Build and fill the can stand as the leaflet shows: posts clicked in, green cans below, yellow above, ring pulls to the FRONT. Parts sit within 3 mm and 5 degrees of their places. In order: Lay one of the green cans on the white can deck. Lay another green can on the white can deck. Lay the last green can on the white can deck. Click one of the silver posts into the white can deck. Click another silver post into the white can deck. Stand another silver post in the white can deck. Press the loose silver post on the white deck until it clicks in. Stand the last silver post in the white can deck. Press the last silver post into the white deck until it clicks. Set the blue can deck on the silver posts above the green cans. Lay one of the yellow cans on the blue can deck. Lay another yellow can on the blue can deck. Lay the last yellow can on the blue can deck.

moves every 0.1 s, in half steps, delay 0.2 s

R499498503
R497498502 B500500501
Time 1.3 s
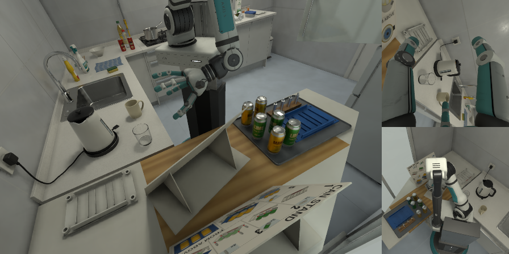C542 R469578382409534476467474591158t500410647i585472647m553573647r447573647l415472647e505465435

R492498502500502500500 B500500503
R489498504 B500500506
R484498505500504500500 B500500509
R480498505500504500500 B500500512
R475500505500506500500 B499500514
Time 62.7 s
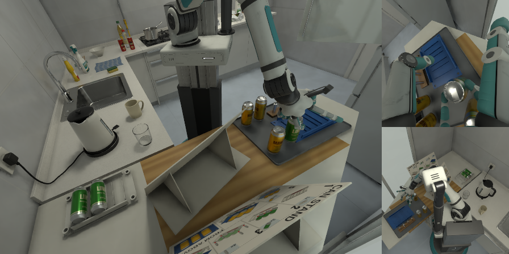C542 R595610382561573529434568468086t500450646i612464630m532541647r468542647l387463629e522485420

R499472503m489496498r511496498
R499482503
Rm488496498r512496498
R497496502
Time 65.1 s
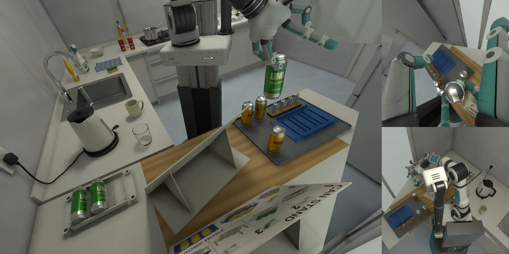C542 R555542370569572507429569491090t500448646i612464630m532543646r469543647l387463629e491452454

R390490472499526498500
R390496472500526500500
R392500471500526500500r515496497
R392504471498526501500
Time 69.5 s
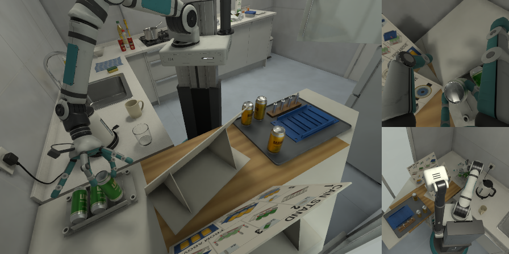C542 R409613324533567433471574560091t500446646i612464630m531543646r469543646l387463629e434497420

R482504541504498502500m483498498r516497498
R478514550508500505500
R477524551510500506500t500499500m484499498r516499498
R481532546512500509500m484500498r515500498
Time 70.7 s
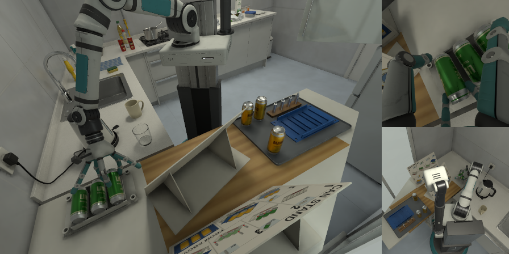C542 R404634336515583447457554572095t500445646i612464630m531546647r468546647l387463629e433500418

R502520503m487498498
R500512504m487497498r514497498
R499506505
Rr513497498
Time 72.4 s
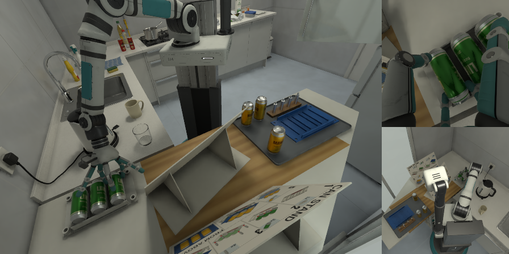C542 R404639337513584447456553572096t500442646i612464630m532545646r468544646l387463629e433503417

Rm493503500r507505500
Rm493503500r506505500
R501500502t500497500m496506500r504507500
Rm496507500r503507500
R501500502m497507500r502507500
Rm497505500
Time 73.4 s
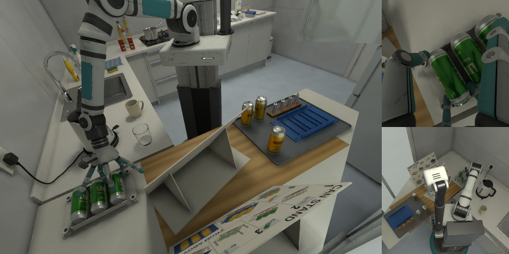C542 R404639337513584447455553572108t500439646i612464630m533552647r467554647l387463629e433504417

Rr501500500
R502496499m499500499
R500494500m500499499r500498499
R500494500m500498499
R501492502m500498500r500497500
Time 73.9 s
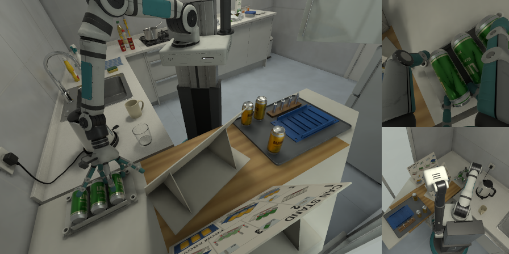C542 R404639337513584447456553572109t500439646i612464630m533553647r467555647l387463629e433503417

Rm501497500r499497500
Rr499496500
R501498502m502498500r498497500
hold
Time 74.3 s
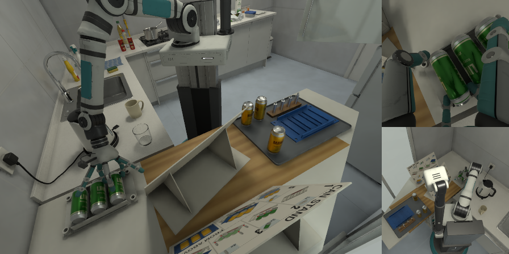C542 R404638337513584447456553572107t500439646i612464630m535551646r466551646l387463629e433503417

hold
hold
R501498502
R503498501m501500501
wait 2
R501498502
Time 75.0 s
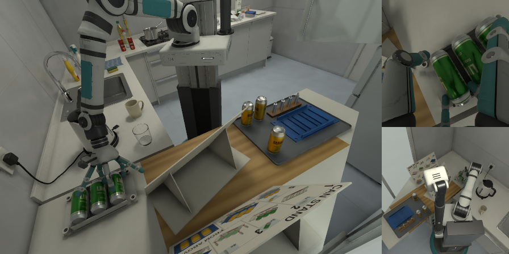C542 R405638337513584447456553572107t500439646i612464630m537550647r464550646l387463629e433503417

hold
R501494502
R501474502
R502450503t500502500m499499499r501498500
R508428505t500505500m497496499r503495500
R515418510t500509500m495494499r505493500
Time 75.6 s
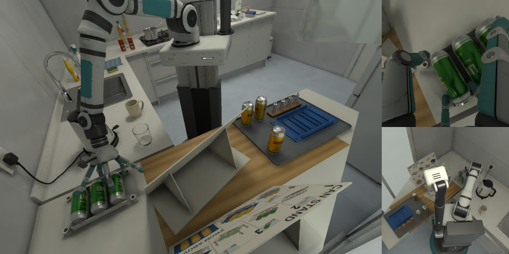C542 R405635337513584447455553572107t500439646i612464630m537550647r464549646l387463629e434499418

R534412517501498502500t500511500m494492500r507491500
R553412527504494502500t500511500m493491500r507490500
R570418535505490504500t500511500m493491500r507491500
R580430541508486505500t500511500m493490500r507491500
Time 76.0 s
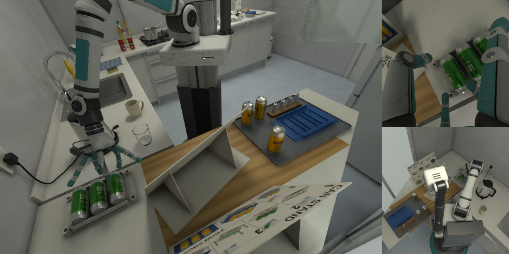C542 R410618339513584447454552572088t500449646i612464630m532543646r470542646l387463629e442483425

R586440544508484505500t500511500m493491500r507491500
R589446545508484505500t500511500m494491500r507491500
R591450548508486505500t500511500m494491500r506491500
R594454549508486505500t500512500m494491500r506491500
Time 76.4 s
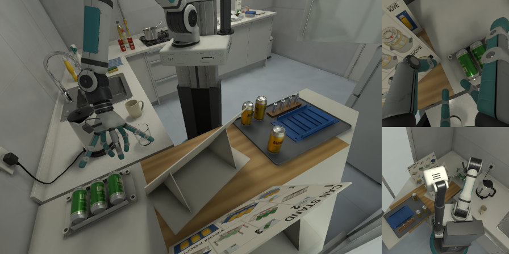C542 R429602349514587453444546569058t500464647i612464630m523531646r479530646l387463629e454468433

R596460548508484505500t500511500m493491500r507491500
R596464548508484505500t500505500m493491500r504495500
R595466551508484505500t500504500m497496500r503496500
R595468551508484505500m497496500r502497500
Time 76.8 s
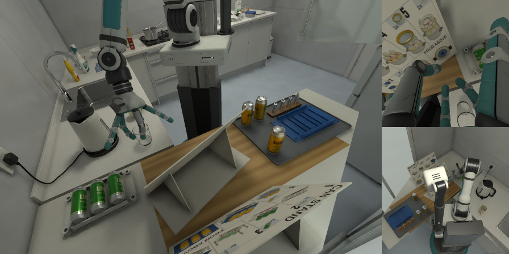C542 R447594358515590459436541565036t500476647i612464630m516523647r485521647l387463629e467458444

R597470550508484505500t500504499i501500499m499499499r502497499l501501501
R597474550508486505500t500501500m499499500r500499500l499500500
R598476551508486505500i502500498m499499500r500499500
R598478551508484505500
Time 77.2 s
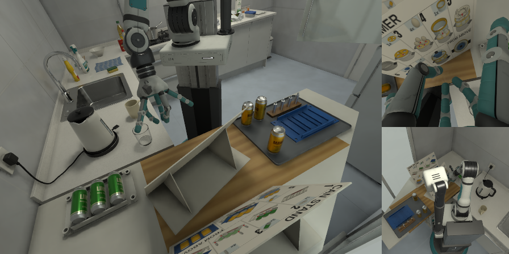C542 R470587370515593466427533559027t500479646i611464631m513518646r487518646l387464629e477451455

R598480551508484505500i503499497
R598482551508484505500
R598484551508486505500
R598486551508486505500
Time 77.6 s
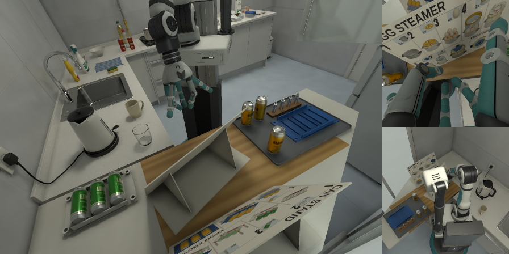C542 R489584380514595471420528553027t500479647i611464631m513518646r487517646l388464630e484448467

R598488551506484503500
R599490550506484503500
R599494550508486505500
R599496550508486505500
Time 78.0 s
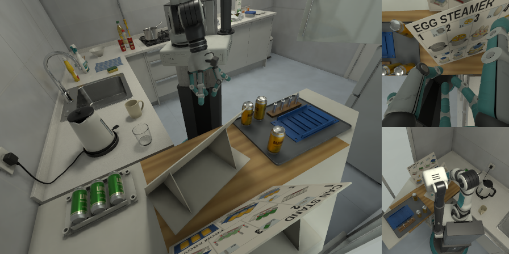C542 R510581391512597477413522545027t500479647i612464630m512517646r487517646l388464630e486447475

R599500550509484504500
R599502550509484504500
R599506550509486504500
R599510550508486505500
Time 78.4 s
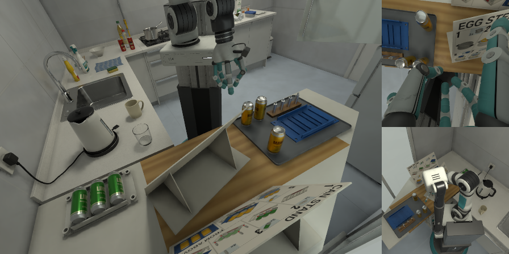C542 R531581402509598483408515535027t500479647i612464630m512517646r487517646l388464630e489448474

R601514549508484505500
R599518550509484504500
R598524549509486504500
R597530550509486504500
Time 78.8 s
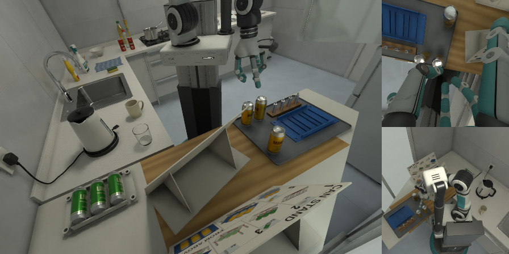C542 R553583413506599489404509525027t500479647i612464630m512517646r487517646l388464630e499449469

R596538548509486504500
R592546546508486502500
R585558542506486503500
R576568539506486503500
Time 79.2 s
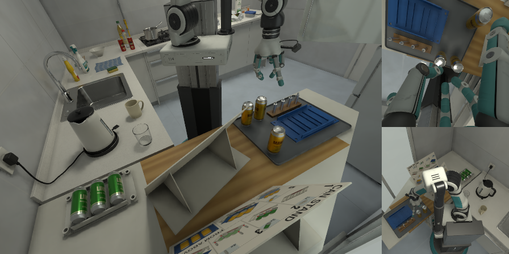C542 R576592424502600496401503514027t500479647i612464630m512517646r487517646l388464630e515455463

R562578531505490501500
R546584524504494500500
R525574515
R511558507
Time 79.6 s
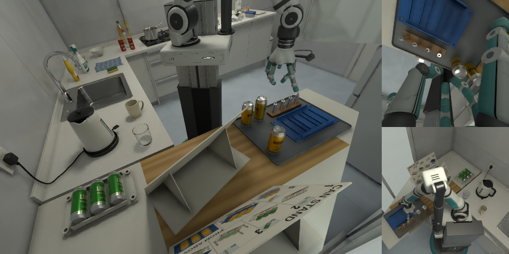C542 R589606431500600499400500507027t500479647i612464630m512517646r487517646l388464630e532465459

R503538501
R498522501
hold
R498500501
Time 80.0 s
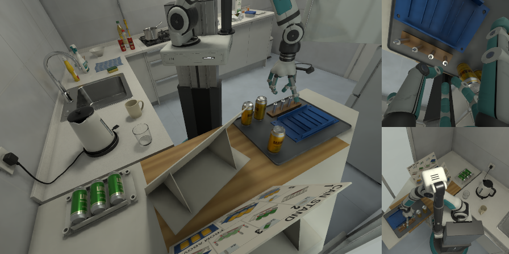C542 R591618432500600500400500506027t500479647i612464630m512517646r487517646l388464630e539470457

hold
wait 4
R496498500
hold
hold
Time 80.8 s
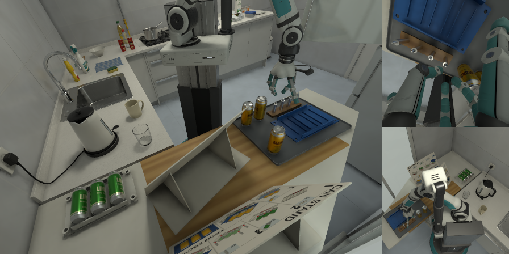C542 R591618432500600500400500506027t500479647i612464630m512517646r487517646l388464630e539471457

hold
R497524499
R497548499
R498562501
R498562501500500500500
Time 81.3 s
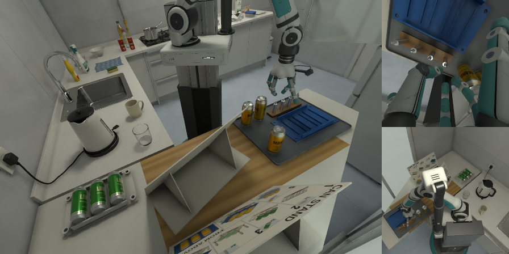C542 R591621432500600500400500506027t500479647i612464630m512517646r487517646l388464630e542474455

R497558502
R496548500
R498532501
R498518501
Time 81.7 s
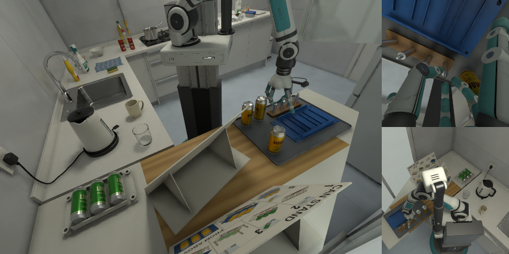C542 R591635432500600500400500506027t500479647i612464630m512517646r487517646l388464630e548482452

R498506501
hold
hold
Rt500503500i501499499m498497500r502498500
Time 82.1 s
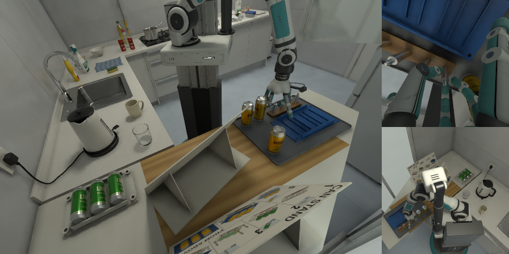C542 R591638432500600500400500506027t500479647i612464630m512517646r487517646l388464630e549484452

Rt500505500m497496500r503496500
Rt500505500
Rt500505500i501500499m497496500r503496500
Rt500505500m497496500r503496500
Rt500505500m497496500r503496500
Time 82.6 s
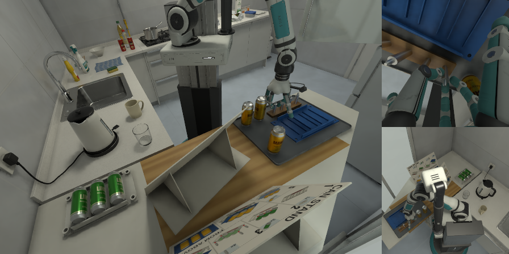C542 R591638432500600500400500506017t500484647i613463629m510514647r490514647l388464630e549484452

Rt500501500m497495500
Rt500513492i499500500m493490493r507490493l501500500
Rt500526480i497501502m486481483r514481483l503501503
Rt500531475i495502504m484478479r517478479l506502505
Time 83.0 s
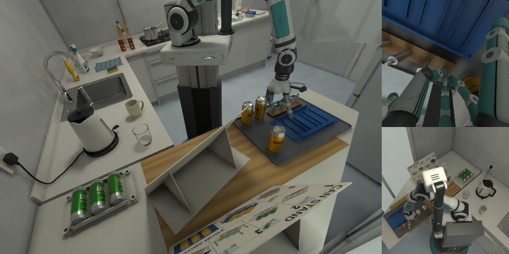C542 R591638432500600500400500506011t500486647i611464631m508511648r491511647l388464630e549484452

Rt500525482i495502504m487482485r513482485l507502505
Ri496501503l507502505
Rt500523483i498500501l506502505
Ri499500500l506502504
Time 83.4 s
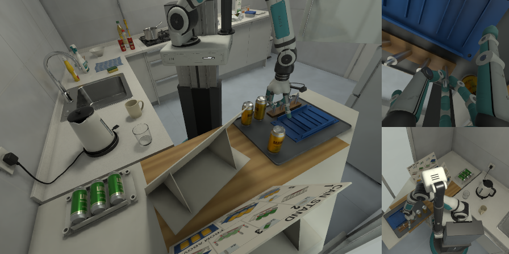C542 R591638432500600500400500506009t500488646i600468640m507510646r492511646l397467637e549484452

Rl506502504
R498488501
R498468501l504501502
R497446499
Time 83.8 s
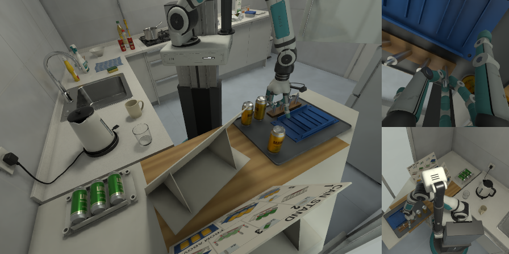C542 R591637432500600500400500506009t500488646i595469643m507510646r492511646l403468641e549483452

R497430499i504499497l503501502
R495414499l504501502
R485400497
R473394493t500525482m487481484r514480484l501501501
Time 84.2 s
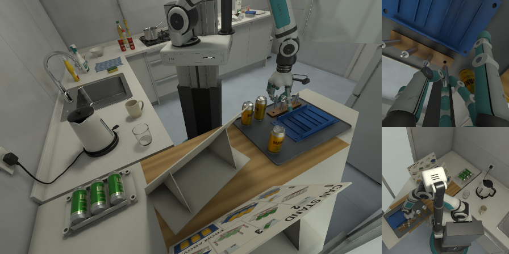C542 R591623432500600500400500506009t500488646i595469643m507510646r492511646l407469643e542474455

R455398487501502502500t500528478m485478481r516478481l501501500
R438408481501506502500t500531475m483476478r517476478
R423422476500508500500t500532473m483475476r518475476
R414436472500510500500l502500501
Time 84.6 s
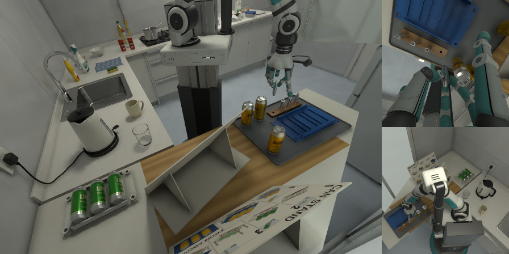C542 R582602429500600500400500508009t500488646i595469643m507510646r492511646l409471645e525460460

R405448468501510502500r518475477
R401460466501510502500
R395472464499510503500
R393482461499510503500
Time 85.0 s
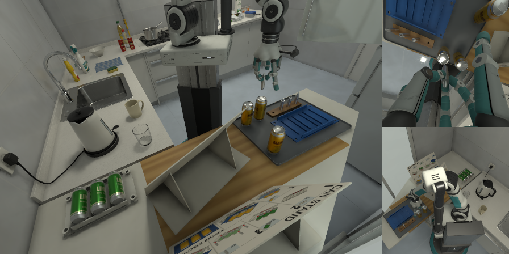C542 R563591423501600500401500515009t500488645i595469643m507510646r492511646l411471645e507452464

R394488458498510501500
R395494455500510500500
R395498455501510502500
R395502453499510503500
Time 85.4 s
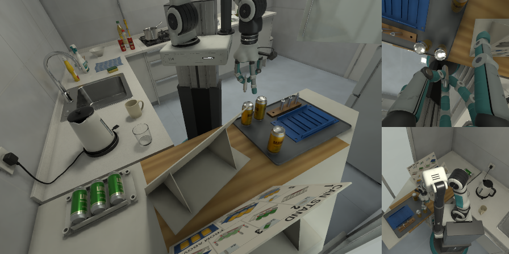C542 R540588414501600500403501523009t500488645i595469643m507510646r492511646l411471646e497449466

R397508452498510501500
R398510449498510501500
R397514447499510503500
R398516446499510503500
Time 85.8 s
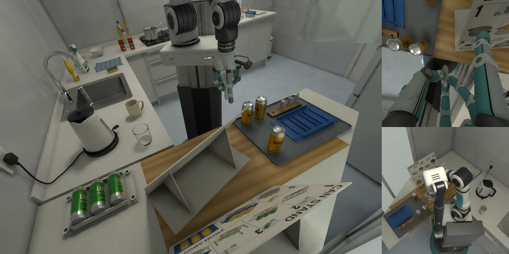C542 R519589403501600501405501530009t500488645i595469643m507510646r492511646l411471646e492449464

R401518442498510501500
R403520441498510501500
R404524440499510503500
R405526438499510503500
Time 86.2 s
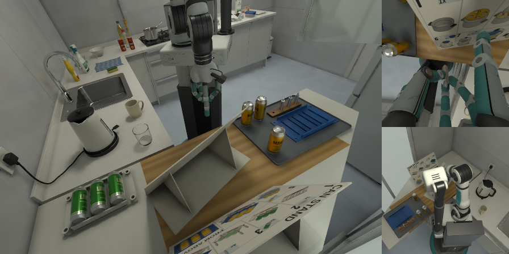C542 R498593391501600501407501537009t500488645i595469643m507510646r492511646l411471646e488451455

R407526437498510501500
R408528436498510501500
R410530435499508503500
R412532434499508503500
